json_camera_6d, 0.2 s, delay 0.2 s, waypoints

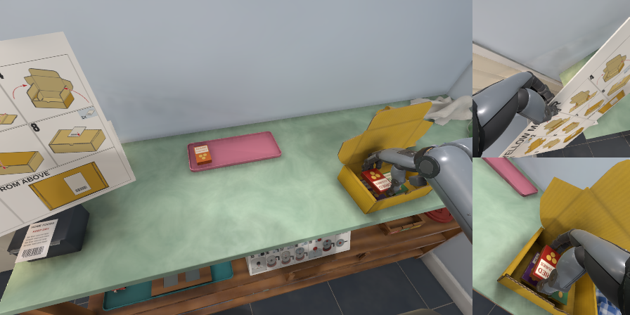R 408 62 638, 5 67 74, -30 -69 65, 71, tips 17 4 124, 28 91 125, 6 91 125, -16 86 121. L -438 -106 278, -2 87 50, 43 46 -78, 0, tips 17 -39 123, 24 -53 124, 6 -51 124, -13 -51 121. Base. Camera 1395, 0 -68 -73
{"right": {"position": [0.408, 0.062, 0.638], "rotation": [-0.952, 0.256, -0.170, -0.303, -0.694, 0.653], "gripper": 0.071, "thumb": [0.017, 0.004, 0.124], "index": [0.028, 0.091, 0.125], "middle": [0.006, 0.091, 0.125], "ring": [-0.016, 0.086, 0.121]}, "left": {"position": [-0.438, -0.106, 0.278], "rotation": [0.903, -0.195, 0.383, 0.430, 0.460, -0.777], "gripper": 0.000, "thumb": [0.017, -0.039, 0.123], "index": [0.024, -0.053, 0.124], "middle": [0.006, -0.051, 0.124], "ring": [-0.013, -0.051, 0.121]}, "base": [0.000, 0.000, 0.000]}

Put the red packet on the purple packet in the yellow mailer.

{"right": {"position": [0.408, 0.079, 0.655], "rotation": [-0.952, 0.255, -0.169, -0.302, -0.697, 0.651], "gripper": 0.056, "thumb": [0.018, 0.017, 0.124], "index": [0.027, 0.082, 0.125], "middle": [0.006, 0.086, 0.125], "ring": [-0.016, 0.086, 0.121]}, "left": {"position": [-0.438, -0.107, 0.278], "rotation": [0.903, -0.195, 0.384, 0.430, 0.459, -0.778], "gripper": 0.000, "thumb": [0.021, -0.070, 0.107], "index": [0.023, -0.036, 0.115], "middle": [0.006, -0.038, 0.116], "ring": [-0.013, -0.050, 0.120]}, "base": [0.000, 0.000, -0.001]}
